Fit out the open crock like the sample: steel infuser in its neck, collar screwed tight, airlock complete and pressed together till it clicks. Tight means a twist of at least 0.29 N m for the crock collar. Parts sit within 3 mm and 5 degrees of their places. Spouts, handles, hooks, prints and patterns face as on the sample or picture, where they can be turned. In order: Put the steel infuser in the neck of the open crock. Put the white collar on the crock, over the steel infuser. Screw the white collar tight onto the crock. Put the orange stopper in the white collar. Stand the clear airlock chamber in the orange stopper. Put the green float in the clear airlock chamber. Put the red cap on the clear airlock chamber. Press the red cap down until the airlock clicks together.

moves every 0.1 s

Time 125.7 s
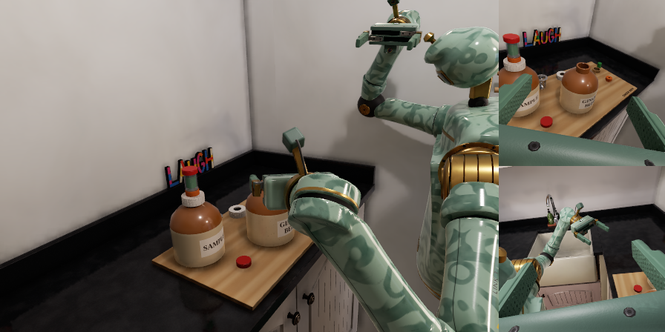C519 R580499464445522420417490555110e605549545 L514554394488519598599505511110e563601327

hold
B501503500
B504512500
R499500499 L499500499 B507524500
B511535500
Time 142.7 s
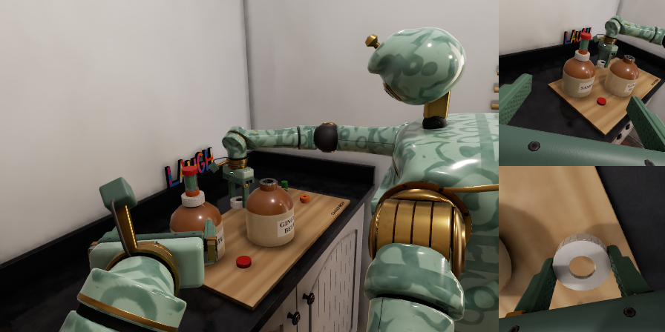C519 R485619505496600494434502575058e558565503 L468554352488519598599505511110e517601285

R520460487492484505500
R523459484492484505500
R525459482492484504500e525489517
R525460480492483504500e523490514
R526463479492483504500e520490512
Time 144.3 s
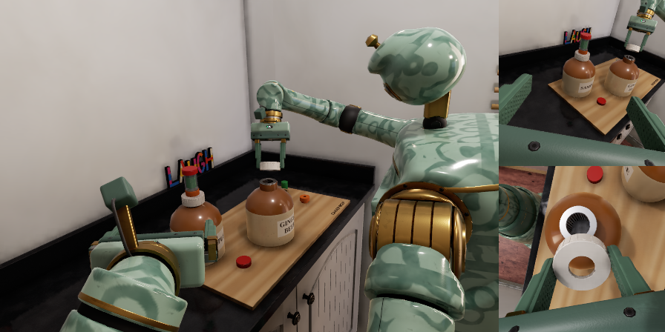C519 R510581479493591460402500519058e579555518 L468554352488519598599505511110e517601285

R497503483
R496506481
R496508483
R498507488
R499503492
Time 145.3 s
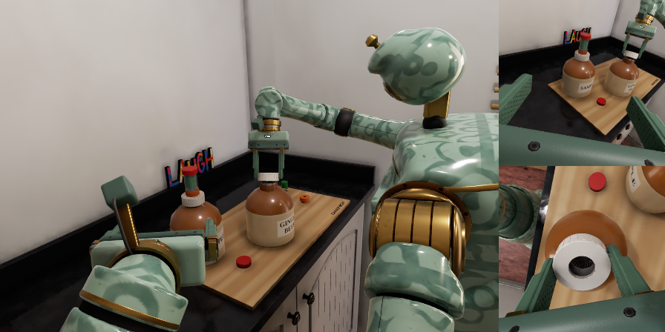C519 R507585469494594466402500519058e573556515 L468554352488519597599505511110e517601285

R499502495512500498500
R499502496513500498500
R499502496514500498500
R499502496514500497500
R499504497514500497500
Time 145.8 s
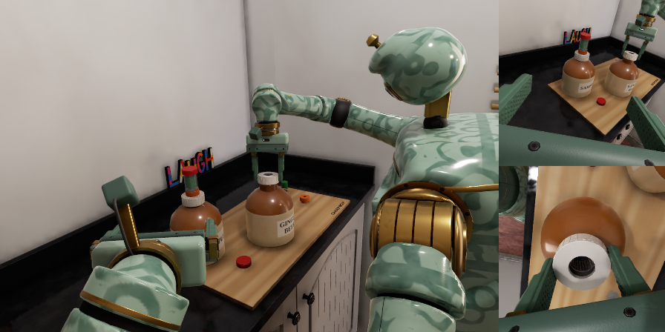C519 R507585468498600492402499519058e567547510 L469554352488519598599505511110e517601285

R500507499509500498500
R500509501e497506499
R500509502
hold
hold
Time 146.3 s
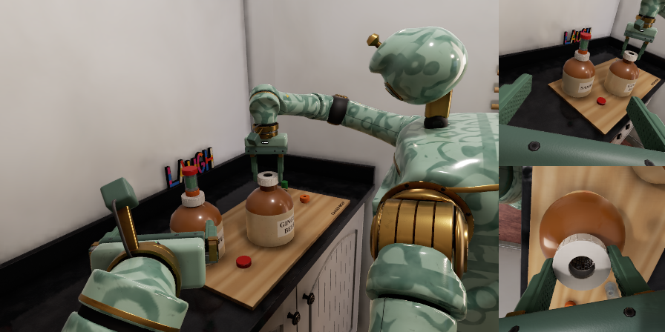C519 R507586468500600500402500519058e565545508 L468554351488519598599505511110e518601285

hold
R500500502
R501493502
R501487504497500501500
R502487506494500501500
R503492510490500502500
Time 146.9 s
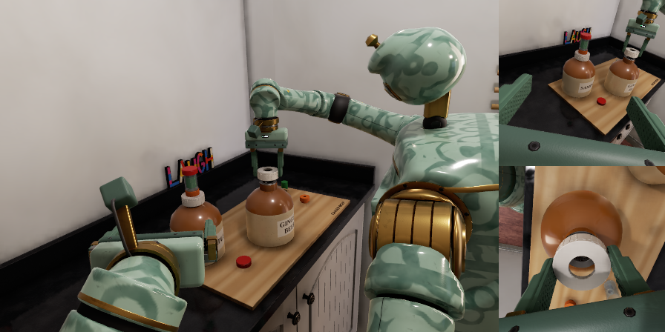C519 R507582469499600495402500519058e567544509 L468554352488519598599505511110e517601285

R504497514485500503500
R504499516483500503500
R504499515483500503500
R503498513484500503500
R503498511487499503500
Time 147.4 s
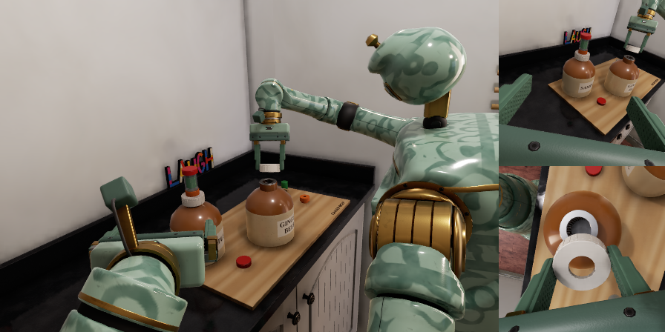C519 R509581477493594467402500519058e577553517 L468554352488519598599505511110e517601285

R502499507492500501500
R501499502497500500500
R500500499
hold
hold
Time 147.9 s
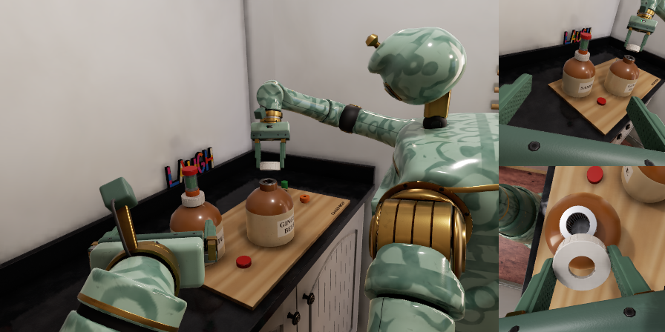C519 R509580479492591460402500519058e579555518 L468554352488519598599505511110e517601285

hold
R498502492
R496504483
R495506481
R496508483
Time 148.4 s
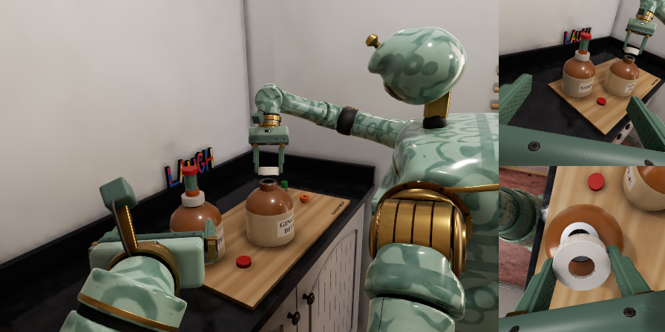C519 R508582473493591460402500519058e576556516 L468554352488519598599505511110e517601285

R498506487
R499503492
R500501494
R500502494
R499502496504500500500
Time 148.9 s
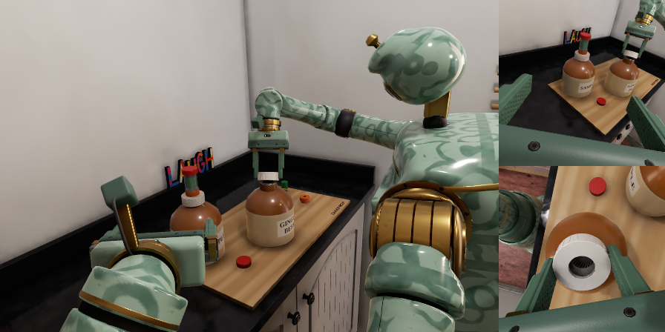C519 R507585469493592461402500519058e575558515 L468554352488519597599505511110e517601285

R499502496507500499500
R499502495510500498500
R499502495513500498500
R499502496514500498500
R499502496513500498500
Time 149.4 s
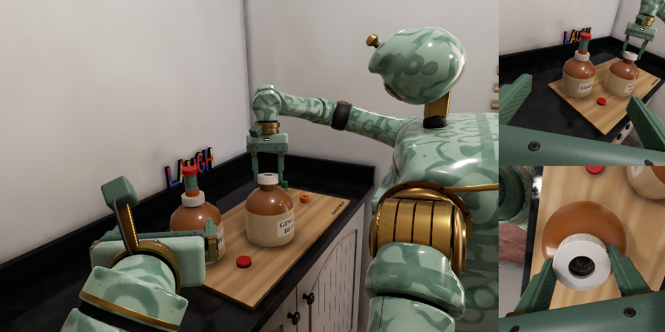C519 R507586468497599484402500519058e570551512 L468554352488519597599505511110e517601285

R499502496514500497500
R499502497514500498500
R499503499508500499500
R500504500
R500503500
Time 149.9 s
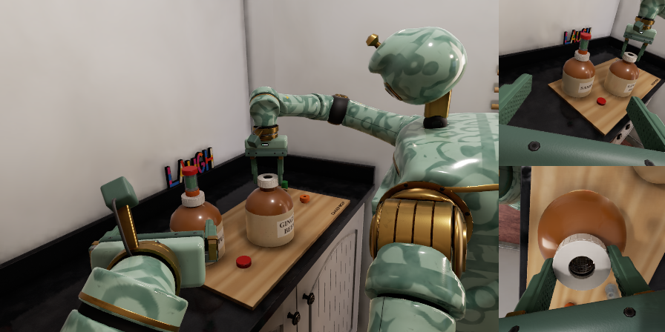C519 R507587468500600500402500519058e566545508 L468554352488519598599505511110e517601285

R500503500
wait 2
R499503500500521500500e497511500
R499503500500543500500
R499503500500552500500
R500503500500552500500
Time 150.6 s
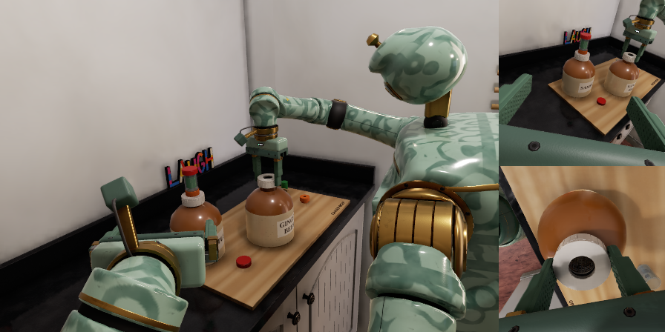C519 R507587468500600500430500571058e565549508 L468554352488519598599505511110e518601285

R500503500500552500500
R500503501500552500500
R500503500500553500500
R500503500500553500500
R500503500500552500500e498503499
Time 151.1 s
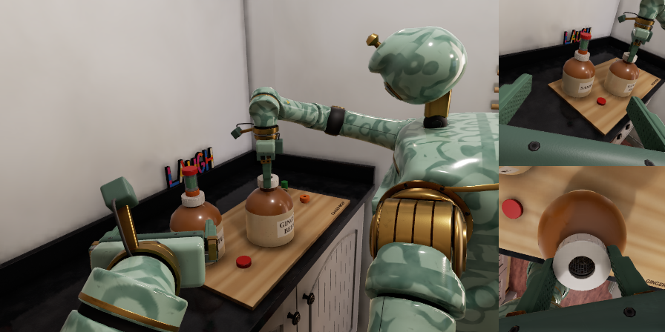C519 R507588468500600500520500598058e563554508 L468554352488519598599505511110e518601285

R500503500500552500500e500498500
R500503500500552500500
R500503500500552500500e501503501
R500503500500552500500e500499500
R500503500500552499500
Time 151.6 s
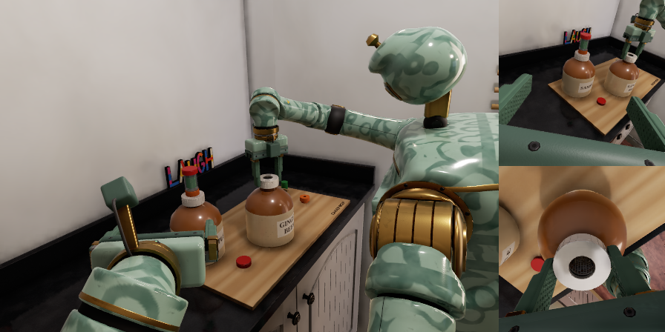C519 R507588468500600500592500539058e564553508 L468554352488519598599505511110e517601285

R500503500500552500500e501503501
R500503500500553500500
R500503500499553500500e500502500
R500503500499552500500e501500501
R500503500499552500500
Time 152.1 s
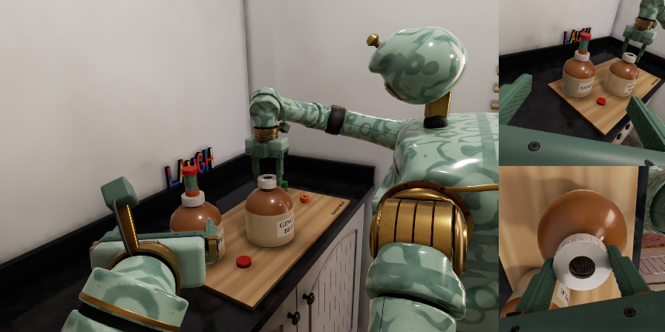C519 R507588468500600500584500446058e564553508 L468554352488519598599505511110e517601285

R500502500499551500500e501503501
R500502500499552500500
R499501500499553500500
R499501500499553500500
R499500500499549500500
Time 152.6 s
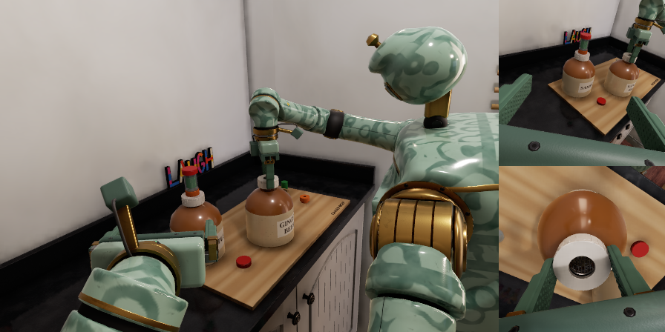C519 R507588468500600500511500401058e563556507 L468554352488519598599505511110e517601285

R499500500499530501500
R499500500499511501500
hold
hold
R499500500499500501516
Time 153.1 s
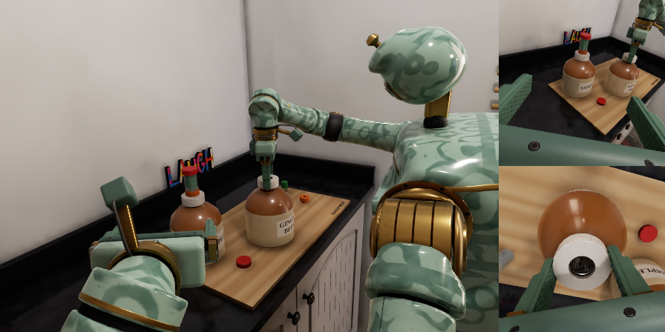C519 R507588468500600500484500401058e562558507 L468554352488519598599505511110e517601285

hold
hold
hold
R501499500500500500500
hold
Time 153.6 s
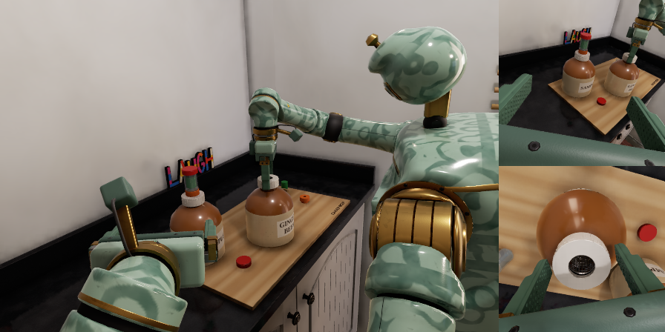C519 R507588468500600500484500401074e562559507 L468554352488519598599505511110e517601285

hold
hold
R501500500500478500500
R501500500500456500500
R501499500500448500500
R500499500500448500500
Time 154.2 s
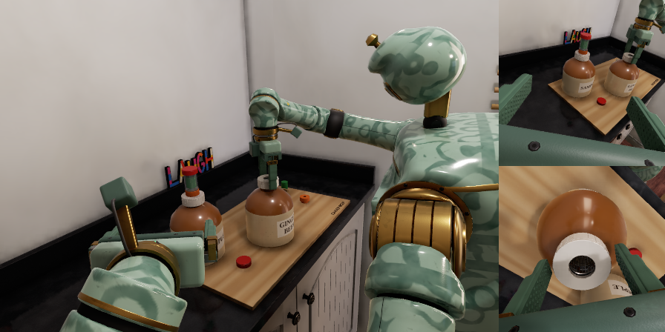C519 R507588468500600500536500407074e563555508 L468554352488519598599505511110e517601285

R500500500500449500500e502491501
R501500500500449500500
R501500500500448500500
R501499500500448500500
R501499500500448500500
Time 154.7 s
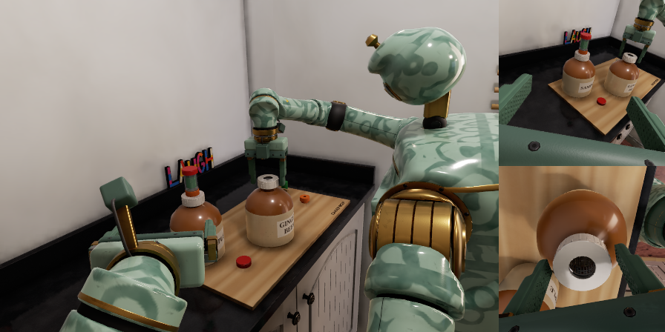C519 R507588468501600500597499478074e565549508 L468554352488519598599505511110e517601285

R500499500500448501500
R500500500500448501500
R501500499500448500500
R501499499500448500500
R501499500500449500500e501493499
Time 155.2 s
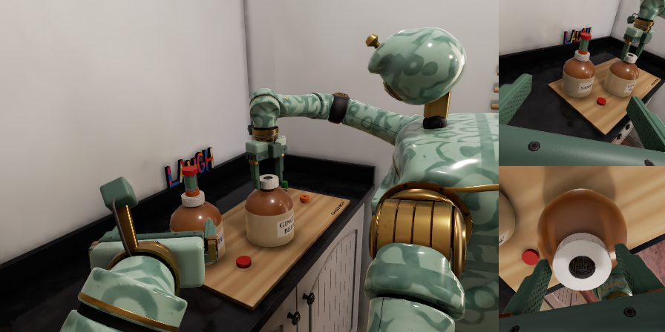C519 R507588468500600500572500569074e566543508 L468554352488519598599505511110e517601285

R501500500500449500500
R500500500500448500500
R500499500500448500500
R500499500500448500500
R501500500500448500500
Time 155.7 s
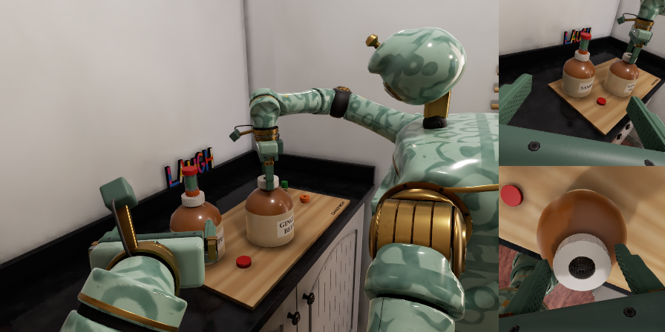C519 R507588468500600500493500600074e567539507 L468554352488519598599505511110e517601285

R501500500500448500500
R500499500500448500500
R500500500500449500500
R500500500499448500500
R501500500500449499500
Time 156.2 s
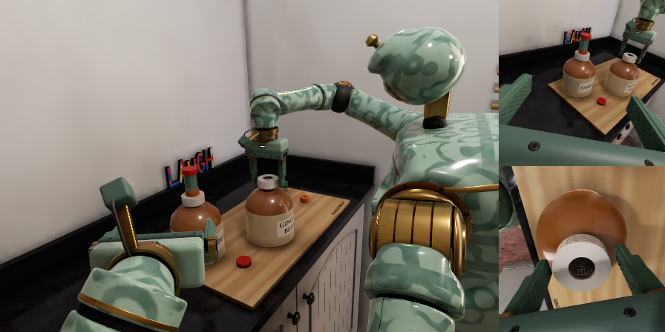C519 R507588468500600500409500540074e568535507 L468554352488519598599505511110e517601285

R501499500500449500500
R501499500500448500500
R501500500500448500500e501498500
R500500500500448499500
R500499500500448499500
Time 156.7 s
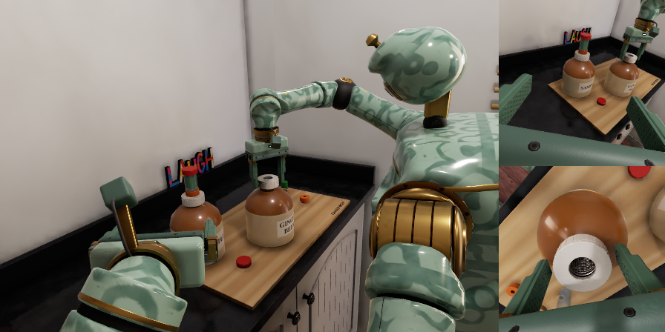C519 R507588468500600500415500447074e568532506 L468554352488519598599505511110e517601285

R500499499499448500500
R501500500499448500500
R501500500500453500500
R500499500500470500500
hold
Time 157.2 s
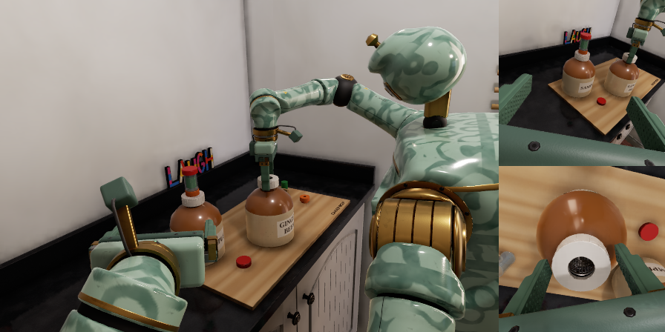C519 R507588468500600500484500401074e569530505 L468554352488519598599505511110e517601285

hold
R501500500500500500500
hold
R501500500500500500460
R500500500500500500460
R500499500500500500460
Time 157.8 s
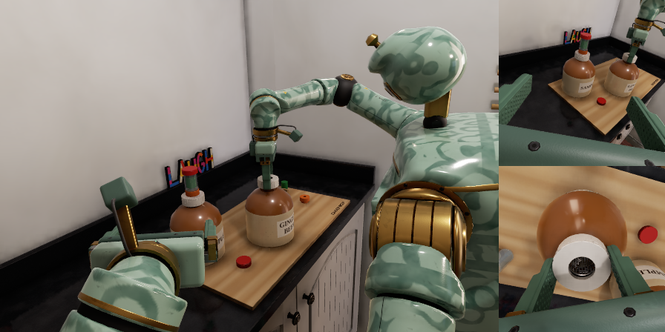C519 R507588468500600500485500401058e569530505 L468554352488519598599505511110e517601285

R500499500500500500490
R500499500500500500490
R500499500500500500490
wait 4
R500500500500523500500
R500501500501546500500
R500501500501554500500
R500502500501554500500
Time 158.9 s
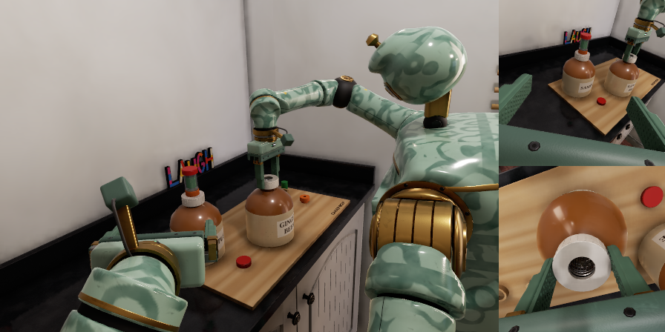C519 R507588468500600500436500423058e569531506 L468554352488519598599505511110e517601285

R500502500501554500500
R500503500501554500500
R500503500501554500500
R500503500501554500500e497510502
R500503500501554500500
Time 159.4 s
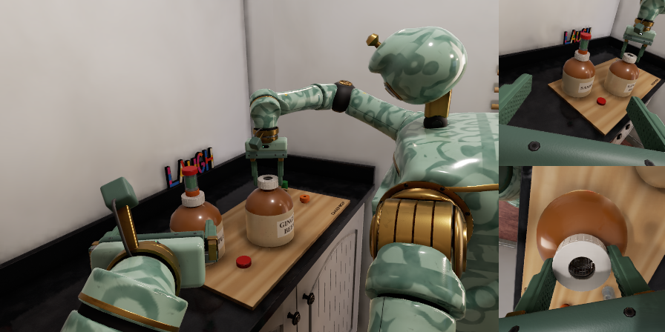C519 R507588468500600499403500525058e568535507 L468554352488519598599505511110e518601285

R500503500501554500500
R500503500501554500500
R500503500501555500500
R500503500501554499500
R500503500500554499500
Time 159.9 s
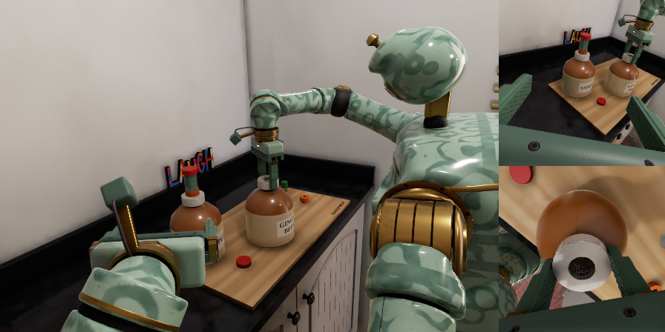C519 R507589468499600500471500596058e567539507 L468554352488519598599505511110e517601285

R501503500500554499500
R501503500500553499500
R500503500500554499500
R500503500500555499500
R500503500500555500500e495514500
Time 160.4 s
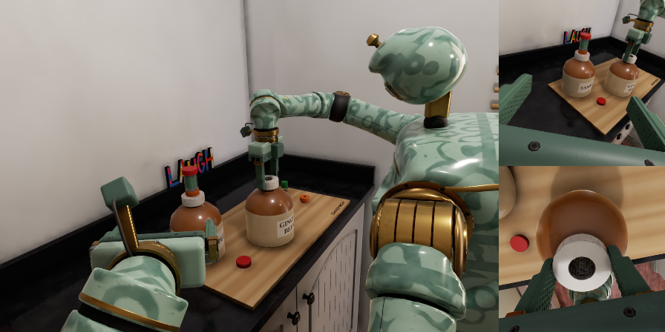C519 R507589468500600500566500575058e566543508 L468554352488519598599505511110e517601285

R500503500500555500500
R500503500500554500500
R500503500500554500500
R500503500499554500500
R500503500499553500500
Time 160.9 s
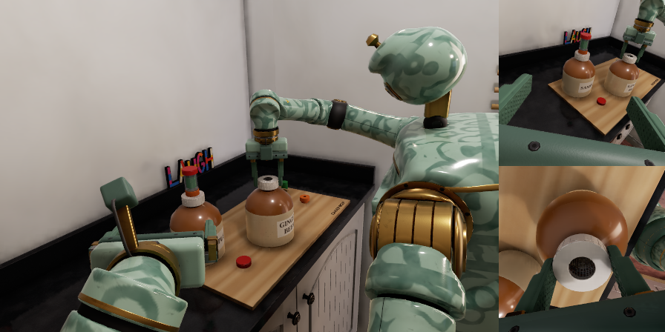C519 R507589468500600500598500483058e565549508 L468554352488519598599505511110e517601285

R500502500499554500500
R500502500499554500500
R500501500499555500500
R500500500499554500500
R499500500499554501500e496516498
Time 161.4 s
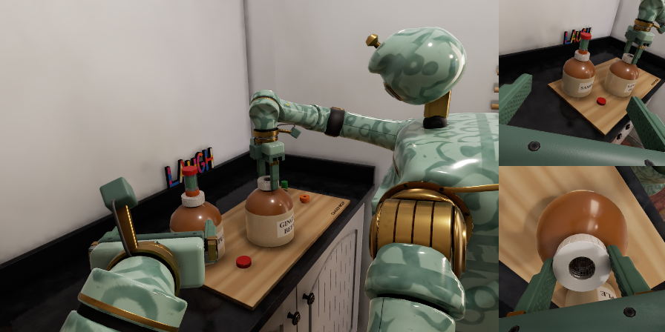C519 R507589468500600500536500407058e563555508 L468554352488519598599505511110e517601285

R499499500499550501500
R499499500500532501500
hold
hold
R499499500500500501500
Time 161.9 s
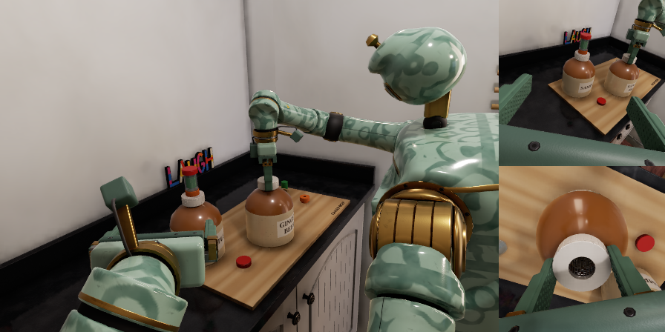C519 R507589468501600500498500400058e562558507 L468554352488519598599505511110e517601285

hold
R499499500500499501516
hold
hold
hold
hold
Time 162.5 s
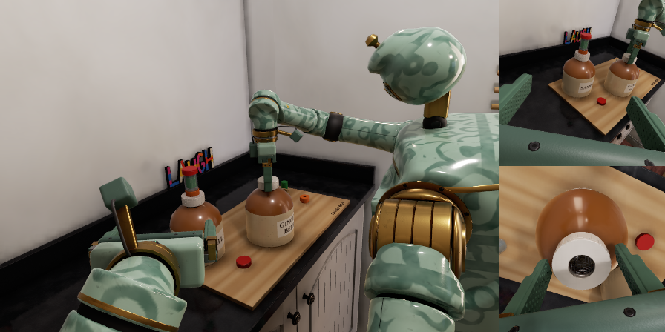C519 R507589468500600500499500400074e562558507 L468554352488519598599505511110e517601285

hold
R501500500500478500500
R501500500500456500500
R501499500500449500500
R501499500500447500500
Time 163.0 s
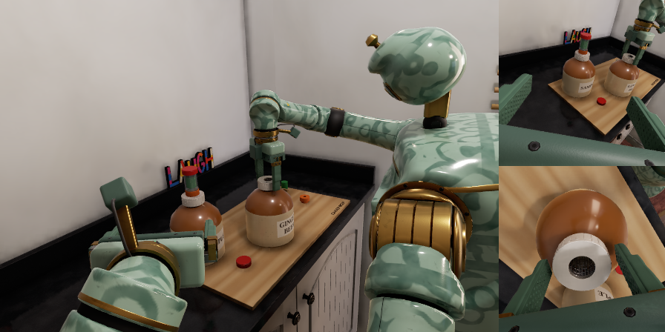C519 R507589468500600500558500418074e563555508 L468554352488519598599505511110e517601285

R500500500500448500500
R500500500500448500500
R501499500500448500500e503491501
R501499500500448500500
R500500500500447500500
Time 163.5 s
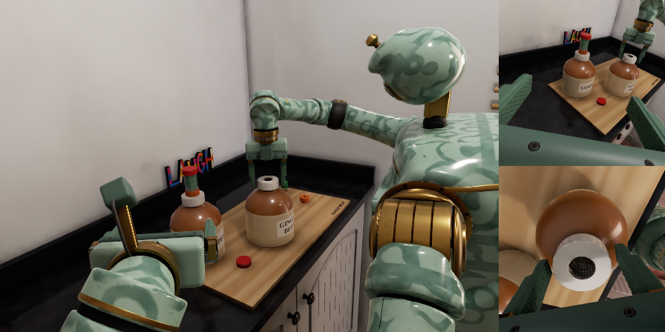C519 R507589468500600500600500503074e565549508 L468554352488519598599505511110e517601285

R500500500500447500500
R501499500500448500500
R501499500500448500500
R501500500500448500500
R500500500500448500500
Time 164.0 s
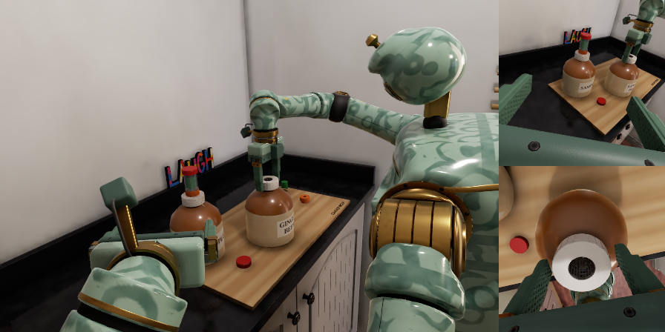C519 R507589468501600500560500580074e566543508 L468554352488519598599505511110e517601285

R500500500500448500500
R500499499500451500500
R501499499500470500500e501498500
hold
R501500500499499500500
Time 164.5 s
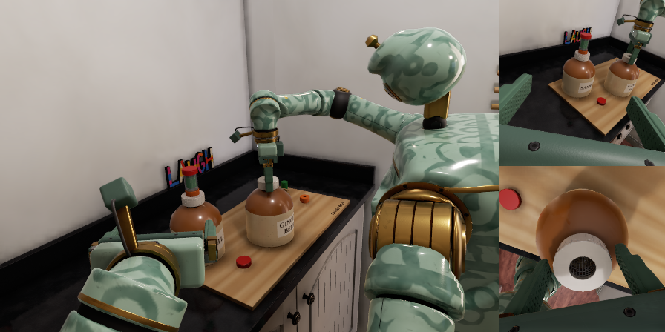C519 R507589468500600500498500600074e567540507 L468554352488519598599505511110e517601285

hold
hold
R500500500500500500460
R500500500500500500460
R500499500500500500460
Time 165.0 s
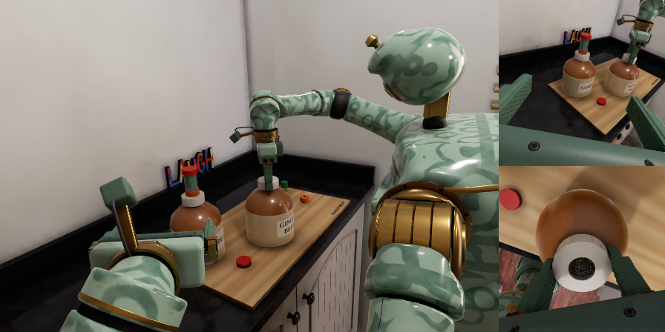C519 R507589468500600500498500600058e567540508 L468554352488519598599505511110e517601285

R501499500500500500490
R501499500500500500490
R501499500500500500490
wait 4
R501500500500519500500
R501500500501538500500
R501501500501546500500
R501501500501546500500
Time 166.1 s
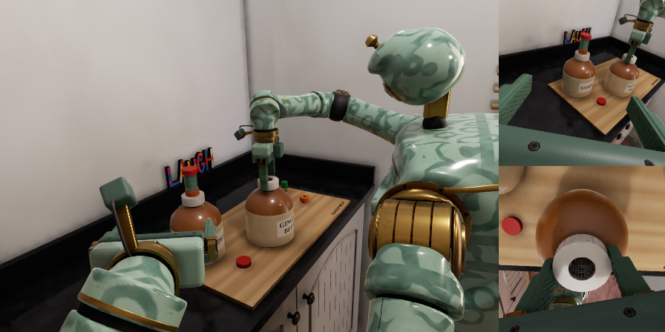C519 R507590468500600500542500591058e567542508 L468554352488519598599505511110e517601285

R501502500501546500500
R501502500501546500500
R501503500501546500500
R501503500501545500500
R501503500501546500500e498514501
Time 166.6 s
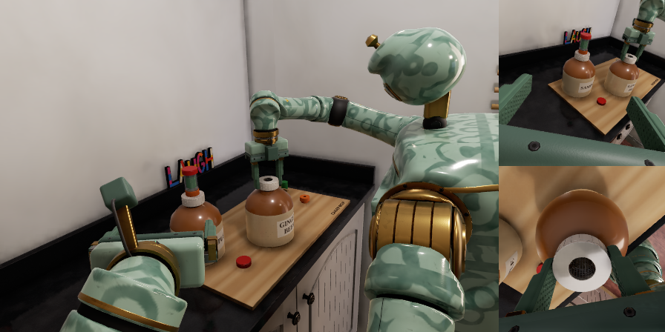C519 R507590468500600499594500535058e566547508 L468554352488519598599505511110e517601285

R501504500501543500500
R501507500500534500500
R500510500500523500500
R500510500500516500500
R500510500500513500500
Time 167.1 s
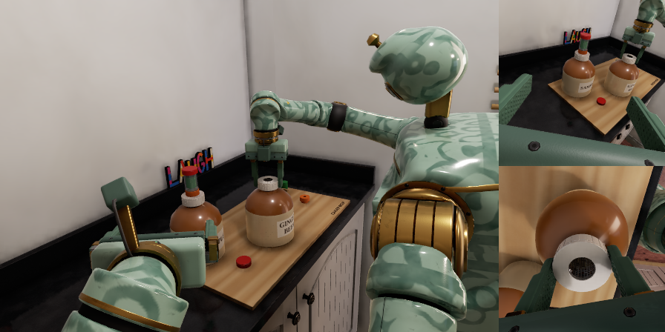C519 R507590468500600500596500472058e565551508 L469554352488519598599505511110e518601285

R500511500500509500500
hold
hold
R500506501
R500502501
R500501500
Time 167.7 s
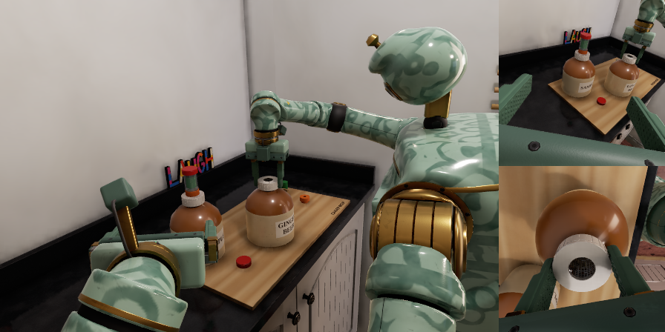C519 R507590468500600500594500466058e565551509 L468554352488519598599505511110e517601285

hold
hold
hold
R500501500500502499516
hold
R500500500
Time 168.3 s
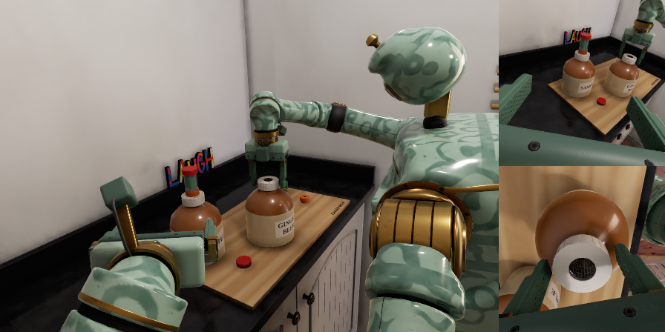C519 R507590468500600500594500465074e565551508 L468554352488519598599505511110e517601285

hold
hold
hold
R503495506502497500500
R506491513505495500500
R513496525507492500500
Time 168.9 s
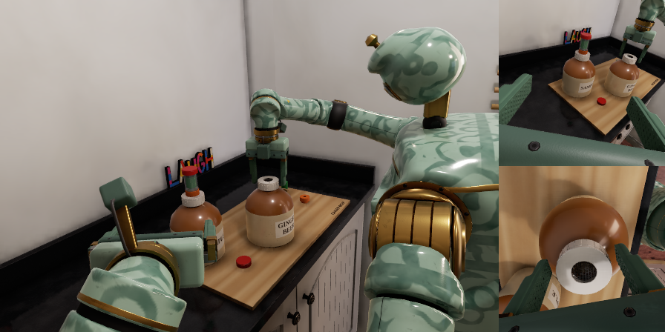C519 R508589470500600502594500467074e566548509 L468554352488519598599505511110e517601285

R519504536509489500500
R523511543511487500500
R524516544512486500500
R524518542512487500500
R525519541512487500500
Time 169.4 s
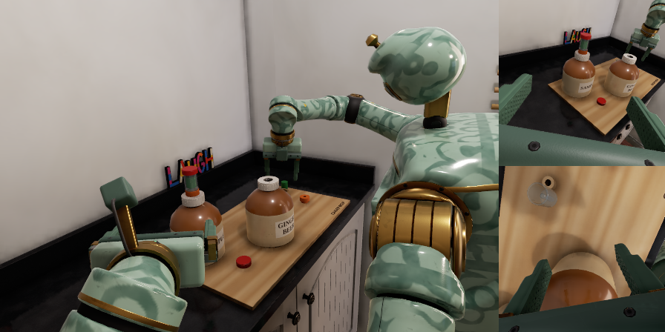C519 R520595493497597523600505492074e583547518 L468554352488519598599505511110e517601285

R526520541511487499500
R526521540511487499500
R526522539512487500500
R526524538512487500500
R525525535511487500500
